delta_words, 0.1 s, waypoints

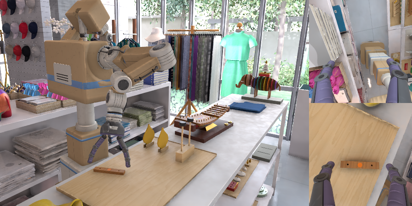R -165 447 851, -8 91 -40, -98 0 20, 126, tips 0 -74 146, 0 74 147. L -336 243 1808, 0 100 0, 72 0 -70, 126, tips 0 75 146, 0 -74 147. Base. Camera 498, 0 25 97, 100 -1 0

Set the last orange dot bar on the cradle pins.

R down 11t500499500i500500499 L away 1 tipaway 0 B500500500
